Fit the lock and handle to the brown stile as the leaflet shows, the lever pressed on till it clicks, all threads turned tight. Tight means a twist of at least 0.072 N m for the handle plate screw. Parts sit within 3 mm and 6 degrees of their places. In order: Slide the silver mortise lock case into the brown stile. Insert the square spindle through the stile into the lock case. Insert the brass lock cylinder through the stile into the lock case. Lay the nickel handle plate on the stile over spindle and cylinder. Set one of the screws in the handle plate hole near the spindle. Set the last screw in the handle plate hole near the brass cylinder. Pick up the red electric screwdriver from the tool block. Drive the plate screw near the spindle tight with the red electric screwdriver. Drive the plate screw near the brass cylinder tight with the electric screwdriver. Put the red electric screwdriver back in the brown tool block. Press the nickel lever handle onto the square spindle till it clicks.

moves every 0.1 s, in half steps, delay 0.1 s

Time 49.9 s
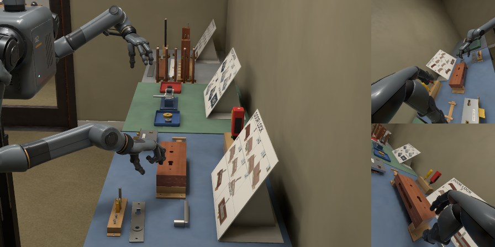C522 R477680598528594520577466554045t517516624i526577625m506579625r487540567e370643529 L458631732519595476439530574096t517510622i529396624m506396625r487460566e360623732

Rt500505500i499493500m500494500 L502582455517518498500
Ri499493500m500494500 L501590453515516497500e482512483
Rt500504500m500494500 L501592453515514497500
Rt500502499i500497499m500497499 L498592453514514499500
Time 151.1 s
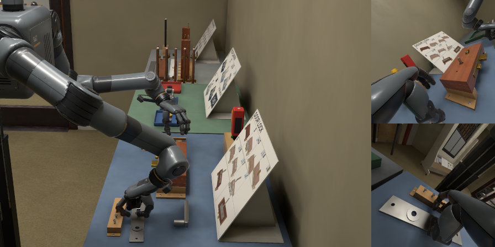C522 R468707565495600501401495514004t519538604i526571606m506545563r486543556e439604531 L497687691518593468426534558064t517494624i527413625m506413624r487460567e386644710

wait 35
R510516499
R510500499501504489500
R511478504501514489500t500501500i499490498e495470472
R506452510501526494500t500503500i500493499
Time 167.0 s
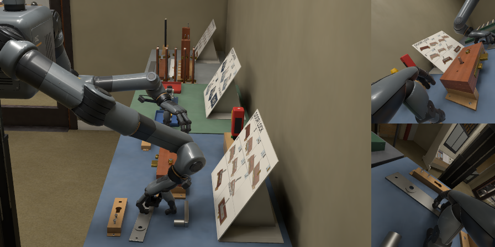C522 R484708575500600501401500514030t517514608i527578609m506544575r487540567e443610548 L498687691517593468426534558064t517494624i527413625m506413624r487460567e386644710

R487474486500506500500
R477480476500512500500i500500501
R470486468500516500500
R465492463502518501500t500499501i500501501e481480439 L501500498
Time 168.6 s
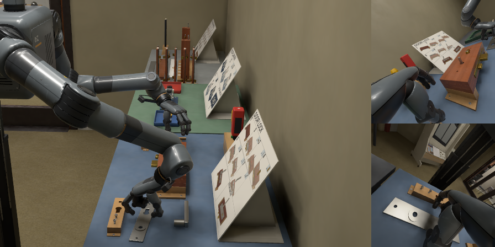C522 R473706564500600501405499532032t517513609i527579610m506544575r487540567e437605528 L498687691517593468426534558064t517494624i527413625m506413624r487460567e386644710

R499518502
R500518500
R500516500
hold
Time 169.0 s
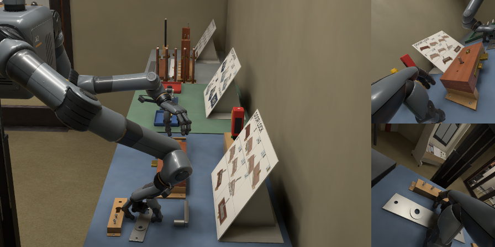C522 R473710564500600501405499532031t517514609i527579610m506544575r487540567e437607530 L498687691517593468426534558064t517494624i527413625m506413624r487460567e386644710

hold
hold
Rt501503499i500497499
Rt501505499i500495499
hold
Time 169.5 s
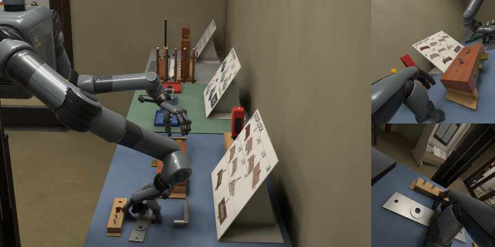C522 R473710564500600501405500532030t517515609i527578610m506544575r487540567e437608530 L498687691517593468426534558064t517494624i527413625m506413624r487460567e386644710

Rt500504499i500495500
Rt500499499i500495500
Ri500495500
Rt500501500i500499500
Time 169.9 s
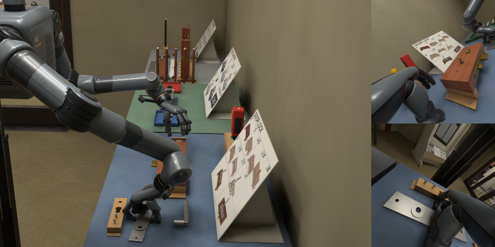C522 R473710564500600501405499532025t517517607i526572609m506544575r487540567e437608530 L498687691517593468426534558064t517494624i527413625m506413624r487460567e386644710

Rt500507499i500496498m500500498r500500498
Rt501511498i500493497m500500497r500500497
hold
Rt501510498i499492497m500500497r500500497
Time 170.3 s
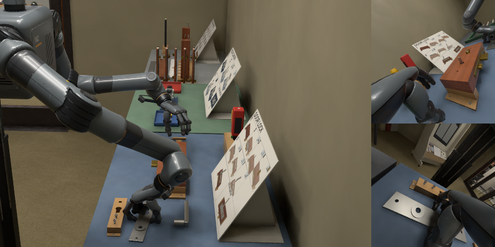C522 R473710564500600501405500532022t517519607i526571609m506544572r487540564e437608530 L498687691517593468426534558064t517494624i527413625m506413624r487460567e386644710

Ri499491497m500500497r500500497
Rt501510498i499490497m500500497
Rt501511497m500500497r500500497
hold
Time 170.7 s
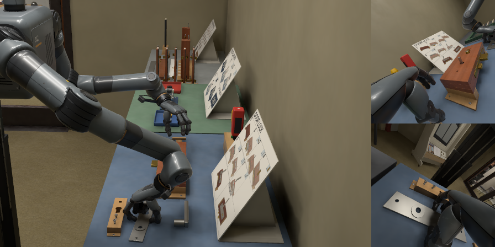C522 R473710564500600501405500532022t517520608i526571609m506544569r487540561e437607530 L498687691517593468426534558064t517494624i527413625m506413624r487460567e386644710

R500500500i499489496m500500497r500500497
R500490500
R500478500m500500497r500501498
R500466500
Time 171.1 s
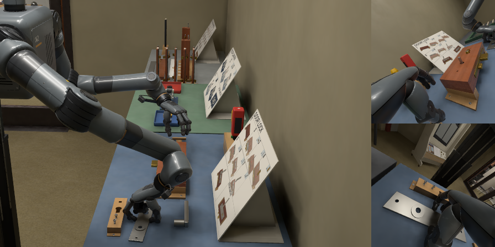C522 R474708564500600501405500532021t517520608i526571609m506544566r487541558e436606529 L498687691517593468426534558064t517494624i527413625m506413624r487460567e386644710

R498464499e502474483
R498476499t502511497m500501498r500501499
R500490500
hold
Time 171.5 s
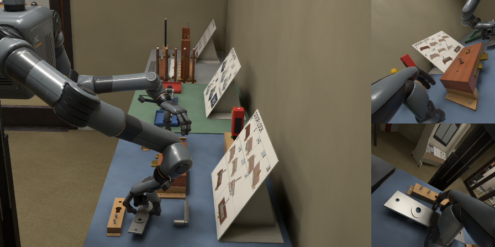C522 R473703564500600501405500532022t517520608i526571609m506545564r487542557e437602526 L498687691517593468426534558064t517494624i527413625m506413624r487460567e386644710

hold
R499484502
R499466502500502500500
R502454508500514500500
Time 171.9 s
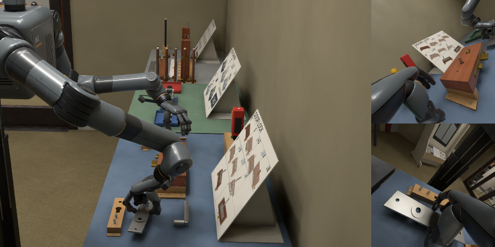C522 R473699564500600501406500533022t517520608i526571609m506545563r487542557e436600525 L498687691517593468426534558064t517494624i527413625m506413624r487460567e386644710

R504450514500526500500
R504450518500534500500
R504452518500536500500
R503454520499536502500e489472478
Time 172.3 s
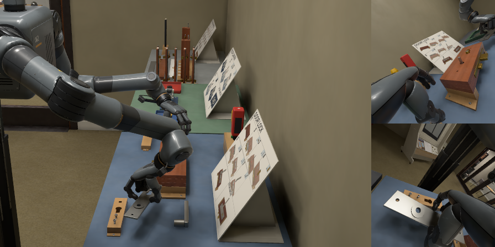C522 R474690568500600501414500551022t517520608i526571609m506545563r487542557e433595519 L498687691517593468426534558064t517494624i527413625m506413624r487460567e386644710

R505456521500538500500e491470479
R505460523500538500500
R505466525500536500500
R507470529500536500500
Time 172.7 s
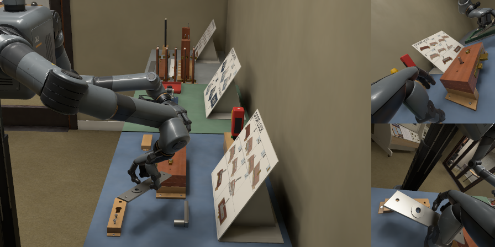C522 R476680572500600500432501573022t517520608i526571609m506545563r487542557e431589514 L498687691517593468426534558064t517494624i527413625m506413624r487460567e386644710

R507476529500536500500
R507482533500536500500
R508488536501536498500
R509492539501536498500e499488497
